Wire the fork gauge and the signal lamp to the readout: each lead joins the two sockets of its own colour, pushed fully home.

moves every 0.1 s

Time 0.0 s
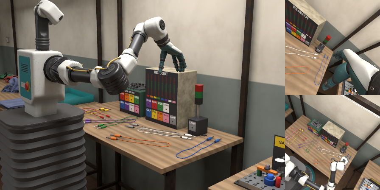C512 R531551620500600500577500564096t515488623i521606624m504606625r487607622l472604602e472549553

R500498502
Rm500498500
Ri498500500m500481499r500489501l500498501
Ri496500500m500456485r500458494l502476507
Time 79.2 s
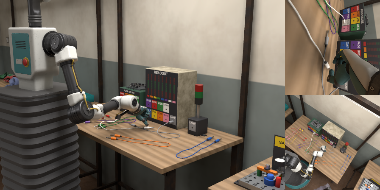C512 R508641700564577506490500600012t517528607i518566607m507544574r490540566l479539560e428599616

R500517501
R500508501
R499502501
hold
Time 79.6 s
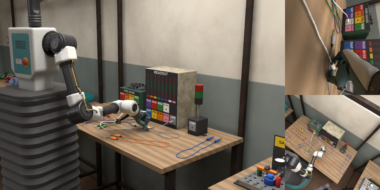C512 R508647700564577507490500599012t517528606i518566607m507544574r490540566l479539560e426600617

hold
hold
R498500500t501505500i500496500
hold
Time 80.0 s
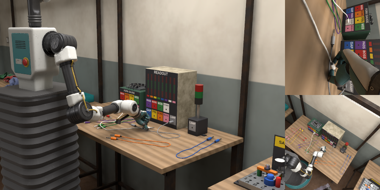C512 R508647700564577506490500599011t516529606i518565607m507544574r490540566l479539560e426600617

Ri500496501
Ri500496501
Ri500495500
Rt502503500i501494500
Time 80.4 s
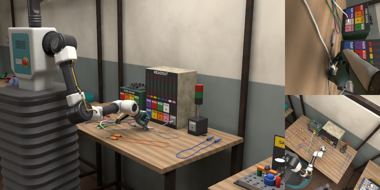C512 R508647700564577507490500599004t516532607i518559608m507544574r490540566l479539560e426600617

Rt501503500i501494500
Rt501502499i500497499
Rt502508496i502492495m500500498r500500498l500500498
R499501500t502513493i502488492m500500497r500500497
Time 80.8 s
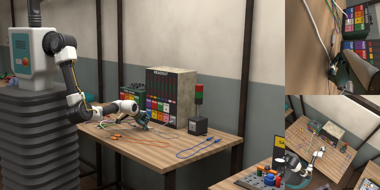C512 R508647700564577507490500599003t517533607i519557608m507544573r490540565l479539559e426600617

Rt502514493i502487492m500500497r500500497l501500497
Rm500500497r500500497
Rm500500497r500500497l501501497
R498499499t503516491i499486491m500500497r500500497
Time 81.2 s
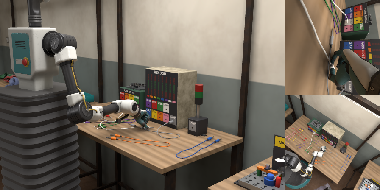C512 R508646700564576507490499599001t516534606i524556608m507544569r490540561l479540555e427600617

R498487498499498501500t504517490i498485490m500500497r500500497l500500498
R502471498499494501500m500500497r500501497l500500498
R506460496499486502500t503512494i502487492m500500497l500500498
R508458494499479503500t502510494i502489493m500500497r500501498l500501498
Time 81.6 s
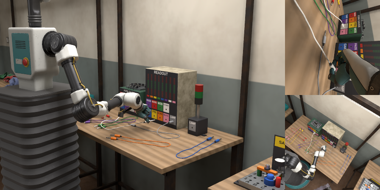C512 R510635699561578514476500597002t517533607i518557609m507544565r490541558l479540553e435594610

R509463494499477504500i502490494r500501498l500501498
R510470495498476504500t500512494i502489493m500501498
R512474497498476504500t501513493i502487492r499501499l500501499
R516478501498478504500t501515491i503485490r499502499
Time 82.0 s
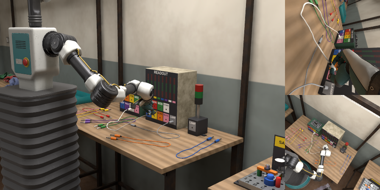C512 R514623697549581531446501584002t517533607i518557609m507545563r490542556l478541551e457574599

R524488511499485503500t502517490i504484489
R527498519499491502500i504483488
R521503519499495501500t501515491i503485490
R513502513t501514492i503486491
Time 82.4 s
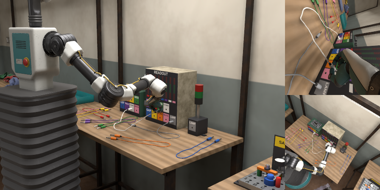C512 R524623704543583536435500576002t516534607i518557609m507545563r490543556l478542551e463577614

R506500506500500500500t500511494i502488493
Rt500508496i502491495
R499498500i502491494
hold
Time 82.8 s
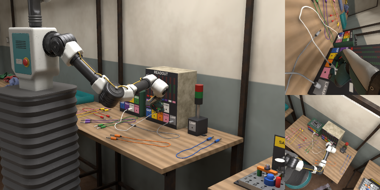C512 R525623705543583536436500576002t515534607i519557609m507545563r490543556l478542551e463578617

Rt500508496
hold
hold
R500499500
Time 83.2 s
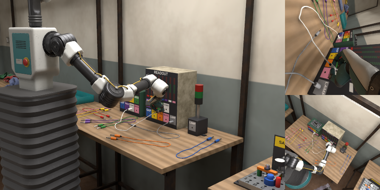C512 R525623705543583536436500577002t515534607i518557609m507545563r490543556l478542551e463578617

R502499501498500502500
R504498502496500504500
R505498503496500505500
R505498503496500505500
